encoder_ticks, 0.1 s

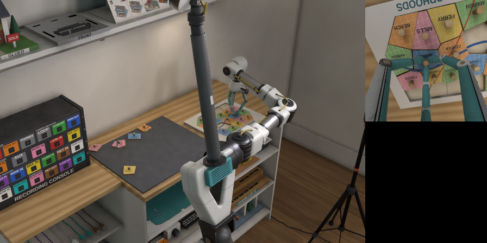R joints 104 90 -77 93 91 -106 -45, 459 -674 33, 0 0 -100, 67 74 0, 9, tips 0 -11 199, 9 5 199, -10 5 199. Torso joints 197. Base. Camera -839 1088 1332, 59 -61 -53, -72 -69 0
3235,3077,1176,3110,3079,846,1535,9,0,-11,199,9,5,199,-10,5,199,197,0,0,2048

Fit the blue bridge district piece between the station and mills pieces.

3236,3077,1177,3110,3079,844,1535,13,0,-14,199,10,6,199,-12,7,199,197,0,0,2048
